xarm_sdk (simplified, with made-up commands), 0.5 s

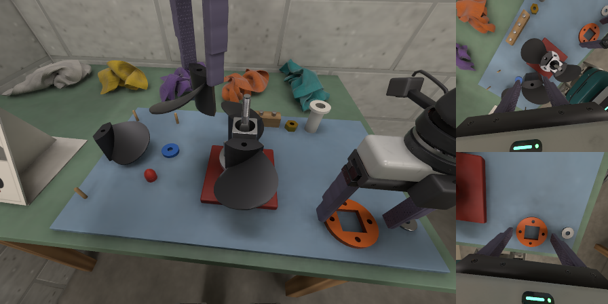R 282 -223 43, 0 0 -100, -10 -99 0, 104. L 433 41 232, -2 3 -100, -78 -63 0, 61. Base. Head 0 48. Camera 149 0 354, 67 0 -74, 0 -100 0
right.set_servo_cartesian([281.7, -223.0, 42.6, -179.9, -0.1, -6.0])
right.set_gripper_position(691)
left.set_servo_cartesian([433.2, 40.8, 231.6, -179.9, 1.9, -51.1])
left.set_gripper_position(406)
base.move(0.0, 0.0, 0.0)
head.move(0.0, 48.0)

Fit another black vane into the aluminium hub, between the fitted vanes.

right.set_servo_cartesian([281.5, -223.0, 43.0, -179.9, -0.1, -6.0])
left.set_servo_cartesian([395.7, 12.7, 242.8, -180.3, 2.3, -88.5])
left.set_gripper_position(341)
base.move(-0.1, 0.0, 0.0)
head.move(-0.1, 47.9)
